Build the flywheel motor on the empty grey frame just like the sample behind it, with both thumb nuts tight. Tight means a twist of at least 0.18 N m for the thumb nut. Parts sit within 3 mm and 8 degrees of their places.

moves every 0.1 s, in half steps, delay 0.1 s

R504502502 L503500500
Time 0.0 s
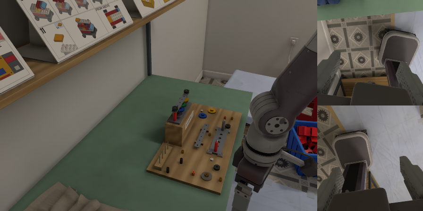C533 R650620464500600500562500578094e667499445 L546622343501600500562500578094e584505341

B503498502
B509493505
B518486511
B527479516
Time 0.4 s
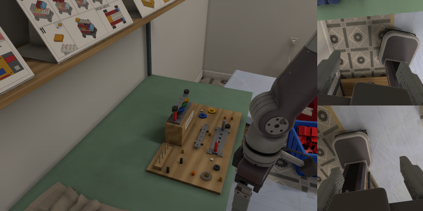C533 R649620466500600500561499579094e666499447 L546622343501600500561499579094e584505343

B536473521
B543468525
R498502504 B548464529
B552462531
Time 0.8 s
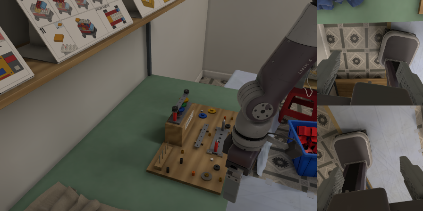C533 R637620484500600500556500583094e656499464 L542621355501600500556500583094e581505355

B554461532
L500502500 B554459531
B553460532
B552461534
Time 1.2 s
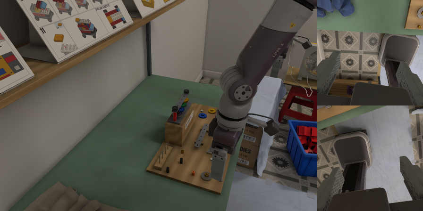C533 R618620506501600500549500587094e640499487 L535621370501600500549500587094e574506372

B546466530
B537471521
B527478515
B520485512
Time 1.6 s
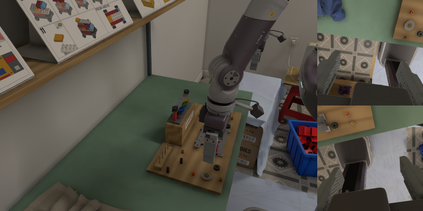C533 R605620526499600499541501591094e624498507 L534619383499600499541501591094e568505387

B513493507
hold
hold
hold
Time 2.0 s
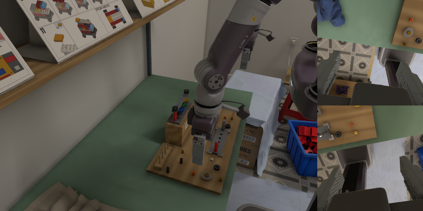C533 R595621527501600500539500592094e617499512 L526622383501600500540499592094e564506391

hold
hold
hold
hold
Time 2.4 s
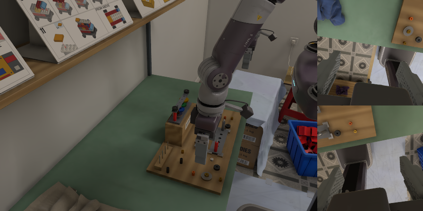C533 R597620527501600500539500592094e617499512 L528622383501600500540500592094e564506391

hold
hold
hold
hold
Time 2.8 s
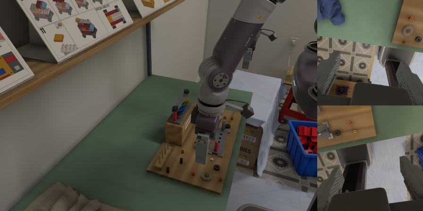C533 R597620527500600500539500592094e617499512 L528621383501600500540500592094e564506391

R500508500 L500508500
R503518500e500516500 L503518500e500516500
R503530500e503528497 L503530500e503530500
R502542499e503540497 L503540500e503540500
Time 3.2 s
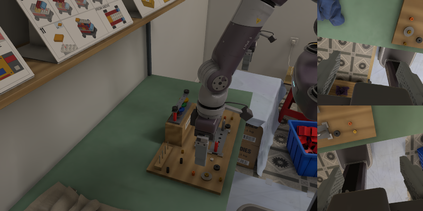C533 R597623527501600500539500592094e617500513 L528624383501600500540500592094e564507391

R500550500e497546503 L500550500e497546500
R500554500e495548504 L500554500e494548500
R501552502e497546503 L500552500e496546498
R503546500e500544500 L503546500e500544500
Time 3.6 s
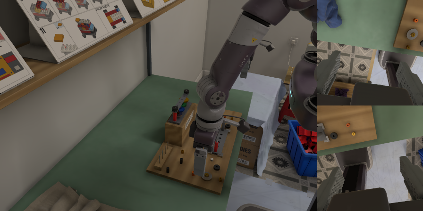C533 R597633527500600500539500592094e616510513 L528634383501600500540500592094e563517391

R502544499e502542499 L503544500e503542500
R502544499e502542499 L502542499e503542500
R500544500e502542499 L502544499e500542500
R501544502e502542499 L500544500e500542500
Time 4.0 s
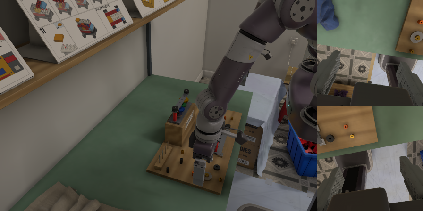C533 R597642527500600500539500592094e616519513 L528643383501600500540500592094e563526390

R503542500e502540499 L501544502e501542502
R503544500e500542500 L503544500e500542500
R500542500e500540500 L502542499e500540500
R500542500e502540499 L502540499e503540500
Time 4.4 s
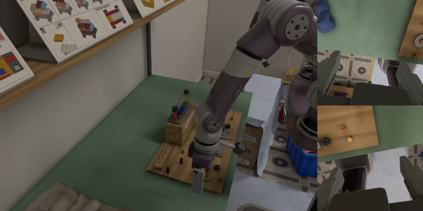C533 R597652527500600500539500592094e616528513 L528653383501600500540500592094e563535391

R502542499e503540497 L500542500e503540500
R503542500e503540497 L501542502e501540502
R502536499e506536495 L501536502e504536502
R500524500e508526493 L502524499e507526502
